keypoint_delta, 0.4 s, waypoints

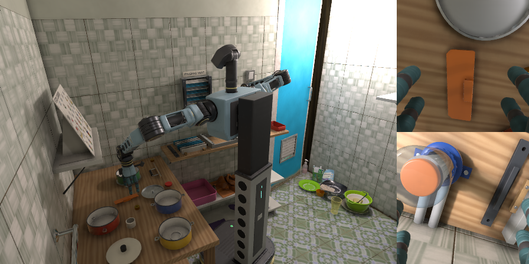R 346 589 1819, 0 100 0, -71 0 -70, 112, tips 18 -66 131, 19 66 131, -19 66 131, -19 -66 131. L -403 742 1114, 0 100 0, 54 0 -84, 86, tips 19 52 133, 19 -50 133, -19 -50 133, -19 50 133. Base. Camera 817, -2 37 93, 100 5 0

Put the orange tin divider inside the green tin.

R500500500500500500500500500t500500500i500500500m500500500r500500500 L500500500514500478486500521t500513498i500484498m500484498r500516498 B500500500
